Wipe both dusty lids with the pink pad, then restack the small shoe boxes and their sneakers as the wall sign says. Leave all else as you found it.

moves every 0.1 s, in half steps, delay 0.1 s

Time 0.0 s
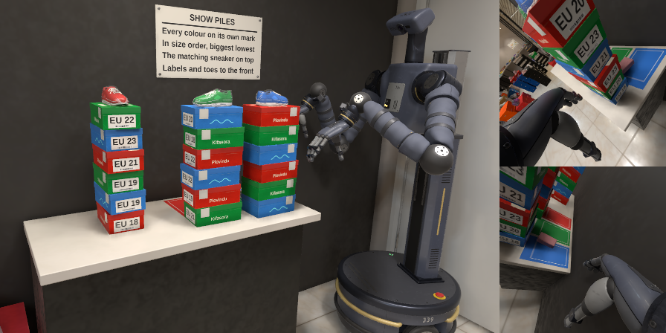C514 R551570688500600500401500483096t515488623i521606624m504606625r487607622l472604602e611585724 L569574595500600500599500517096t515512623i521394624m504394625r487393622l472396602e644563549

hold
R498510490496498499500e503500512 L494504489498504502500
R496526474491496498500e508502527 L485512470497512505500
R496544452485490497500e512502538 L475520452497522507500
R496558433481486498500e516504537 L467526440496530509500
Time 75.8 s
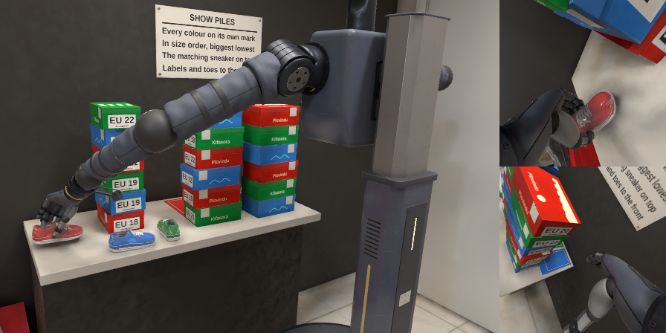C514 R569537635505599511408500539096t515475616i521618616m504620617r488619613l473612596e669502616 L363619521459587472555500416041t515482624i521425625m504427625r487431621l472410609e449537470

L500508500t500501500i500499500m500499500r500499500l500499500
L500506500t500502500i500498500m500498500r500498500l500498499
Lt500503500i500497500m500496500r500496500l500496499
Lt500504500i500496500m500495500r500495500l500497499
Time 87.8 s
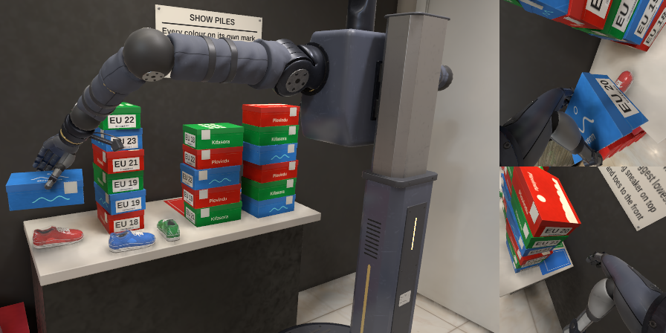C514 R569537635505599511408500539096t515475616i521618616m504620617r488619613l473612596e669502616 L371584500457583464551490415096t516518620i521391621m504393625r488394622l472396603e451500446

L533596483498484502500
L543594481500488502500
L547588480500492500500
L540570485
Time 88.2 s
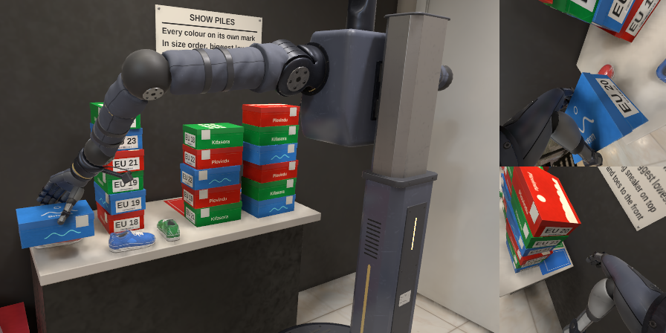C514 R569537635505599511408500539096t515475616i521618616m504620617r488619613l473612596e669502616 L379603496460582460559490420096t516518620i521391621m504393625r488394622l472396603e449508449

L527550492
L513524495
L506506499
hold
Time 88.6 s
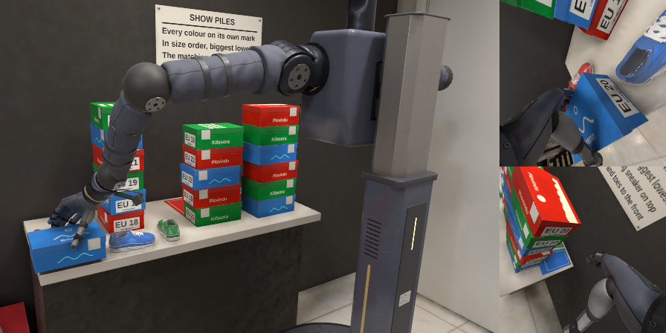C514 R569537635505599511408500539096t515475616i521618616m504620617r488619613l473612596e669502616 L384613495460582460559490420096t516518620i521391621m504393625r488394622l472396603e449512450

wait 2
Lt496492501i500504501m500509501r500507502
L500502500
L502510498
L503514497t497496501i500502501m500505501r500504501
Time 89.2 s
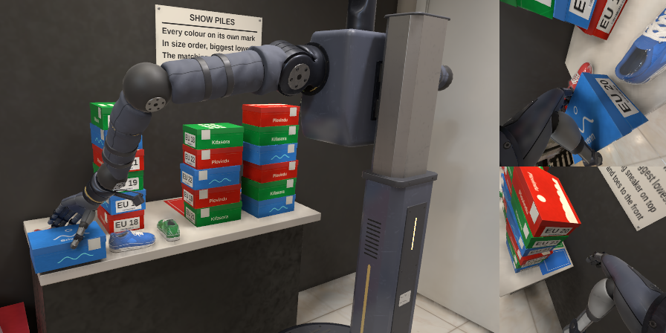C514 R569537635505599511408500539096t515475616i521618616m504620617r488619613l473612596e669502616 L384614495460582460559490420096t516517620i521391621m504393625r488394622l472396603e449512450

L502510500t500501500i500499500m500500501r500500499
L500506500t500502499i500498499m500498499r500498499l500498499
L500504500t500503498i500497498m500497498r500497498l500497498
Lt501503498i500497497m500496497r500496498l500496497
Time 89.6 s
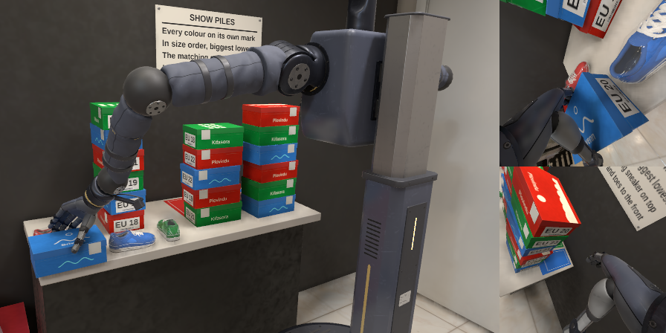C514 R569537635505599511408500539096t515475616i521618616m504620617r488619613l473612596e669502616 L384616494460582460559490420096t516520619i521389620m504391625r488392621l472395602e449514451

Lt504506497i500492495m500490494r500492495l500490493
Lt499504498m500491494r500492495
Li500496499r499492495
Li500500501
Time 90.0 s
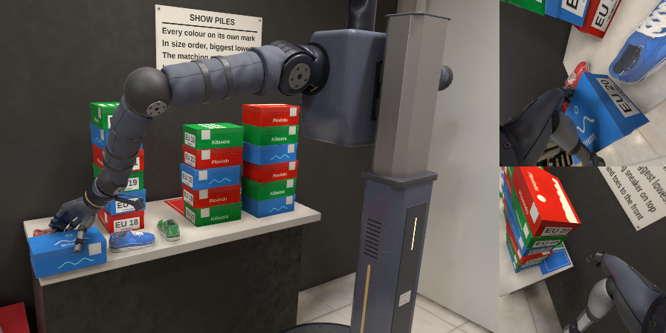C514 R569537635505599511408500539096t515475616i521618616m504620617r488619613l473612596e669502616 L384616494460582460559490420096t517525616i521381615m504382619r488384616l472387596e449514451

L500486500l500497497
L498462502500502500500
L491436508500506500500
L485414514498510500500
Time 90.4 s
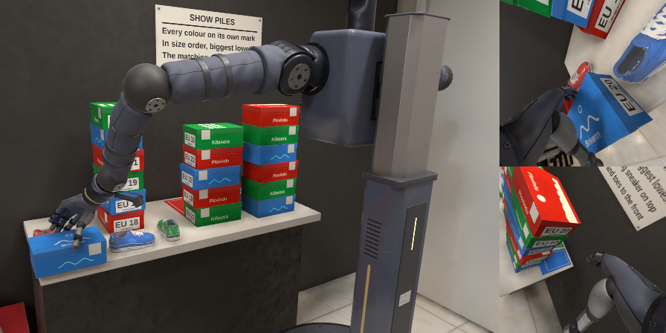C514 R569537635505599511408500539096t515475616i521618616m504620617r488619613l473612596e669502616 L383608495459582460558490419096t515525616i521382616m504381618r487380614l473387596e450508449

L478402521496512501500i500499500
L472402524496514499500
L471406525498516498500
L469410527496518501500
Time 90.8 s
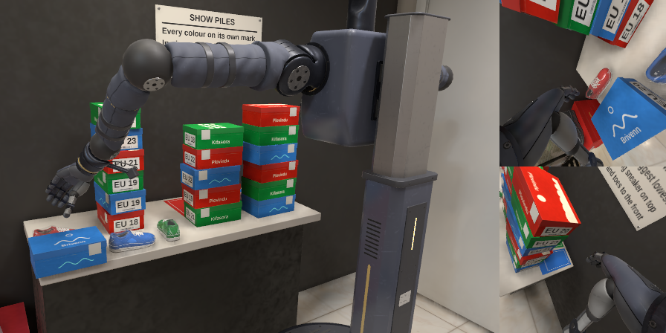C514 R569537635505599511408500539096t515475616i521618616m504620617r488619613l473612596e669502616 L377586500455581463549487414096t515525616i521381616m504381618r487380614l473387596e451498446

L471412527496520501500
L471412527496520501500
L473410528496520501500
L477408534496522501500
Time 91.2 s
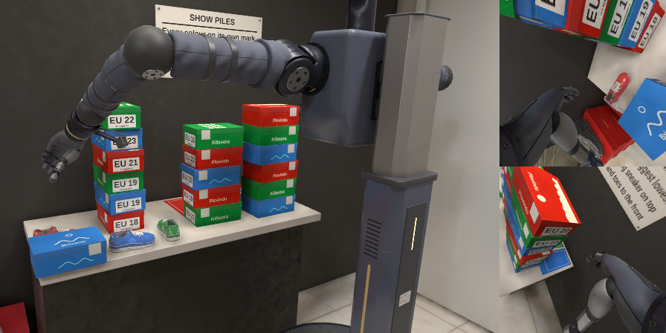C514 R569537635505599511408500539096t515475616i521618616m504620617r488619613l473612596e669502616 L371569506450580467537485408096t515525616i521381616m504381618r487380614l473387596e452495445

L479406535494526501500
L482404539494528501500
L490404541496532501500
L499406543496536501500
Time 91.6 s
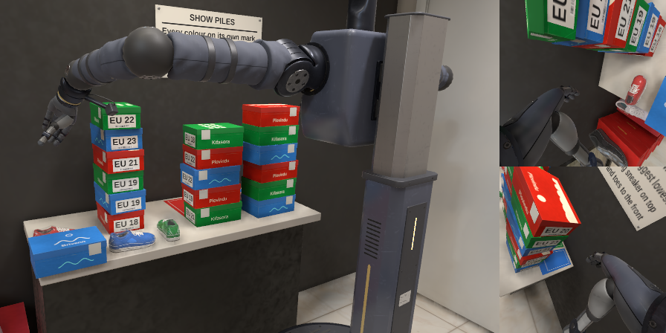C514 R569537635505599511408500539096t515475616i521618616m504620617r488619613l473612596e669502616 L367545516443579477515482403096t515525616i521381616m504381618r487380614l473387596e450498447

L509410543497536503500
L519420543497536503500
L529432541497538503500
L539442541498538500500e488510519
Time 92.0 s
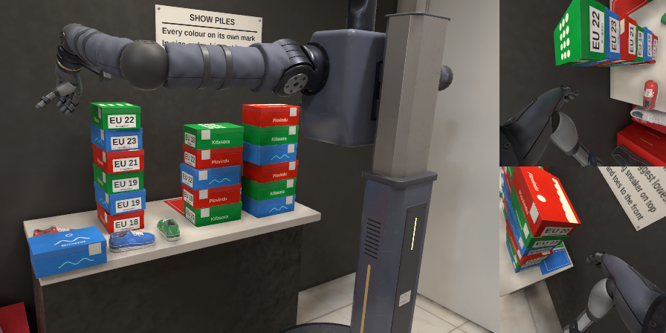C514 R569537635505599511408500539096t515475616i521618616m504620617r488619613l473612596e669502616 L370529525437577490490480403096t515525616i521381616m504381618r487380614l473387596e447503452

L547452539498536500500e493502514
L555462537498536500500
L563470538498536500500
L569476536500536500500
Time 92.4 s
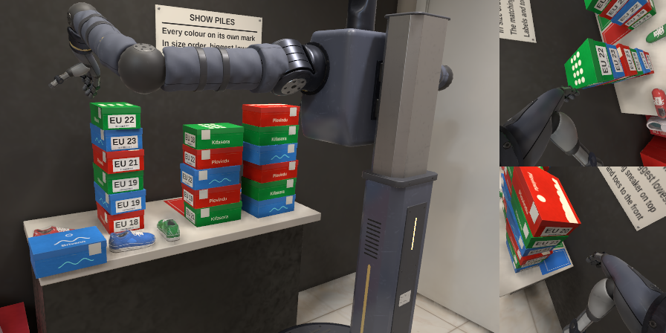C514 R569537635505599511408500539096t515475616i521618616m504620617r488619613l473612596e669502616 L383518535437577509460478411096t515525616i521381616m504381618r487380614l473387596e446503454

L573484533500538498500
L575490533500538498500
L577494533500536498500
L576500531500536498500
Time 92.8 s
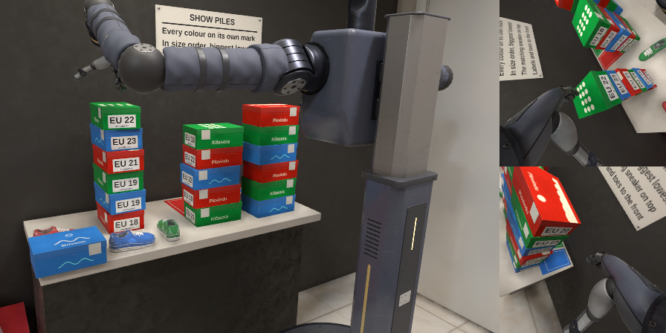C514 R569537635505599511408500539096t515475616i521618616m504620617r488619613l473612596e669502616 L398515543441577525439478424096t515525616i521381616m504381618r487380614l473387596e446503454

L574502531500538498500
L574504531500538498500
L572508530499536496500
L569510528499536496500
